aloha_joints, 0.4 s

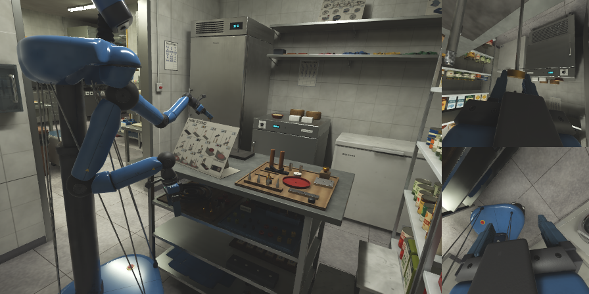R joints 0 -31 140 0 -100 -4, 269 -215 828, 15 0 -99, 8 -100 1, 94. L joints 41 50 71 36 -81 136, 704 589 1102, 79 -8 -60, 14 99 7, 35. Torso joints 645. Base. Camera 66 -1202 1383, 37 89 -26, 93 -37 5
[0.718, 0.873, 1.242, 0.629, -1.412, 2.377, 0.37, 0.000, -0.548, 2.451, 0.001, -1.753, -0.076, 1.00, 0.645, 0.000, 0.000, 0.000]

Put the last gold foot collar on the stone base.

[0.717, 0.863, 1.240, 0.632, -1.407, 2.372, 0.00, 0.003, -0.549, 2.452, 0.002, -1.752, -0.079, 1.00, 0.645, 0.000, 0.000, 0.000]
